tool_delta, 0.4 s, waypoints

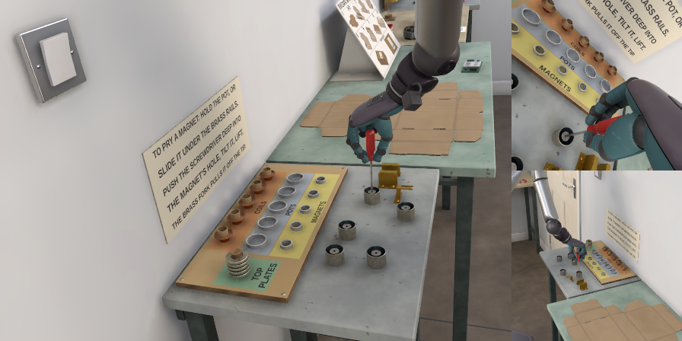R 161 456 916, 1 99 14, -93 -4 36, 7, tips 16 34 124, 23 55 125, 6 58 125, -10 43 56, -22 42 51. Base. Camera 554, -7 44 89, 99 15 0

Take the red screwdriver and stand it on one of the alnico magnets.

R496506507505505500493t500505498i500499499m500496498r500499500l500500500 B500500500
